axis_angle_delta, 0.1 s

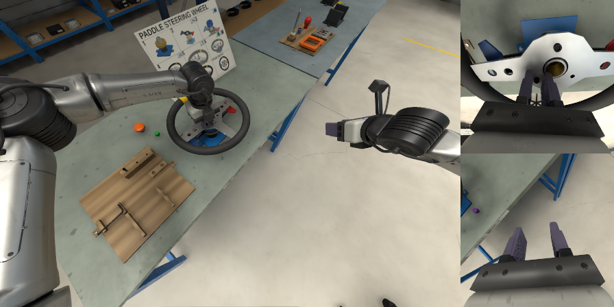R 507 -330 183, 63 13 -76, 20 -98 0, 44. L 580 88 116, 0 0 -100, 57 -82 0, 19. Base. Head 0 63. Camera 223 0 565, 45 0 -89, 0 -100 0

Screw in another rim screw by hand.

right position: 0.0 0.0 0.0
left rotation: 0.00 0.00 1.00 30.0
base: 0.0 0.0 0.0
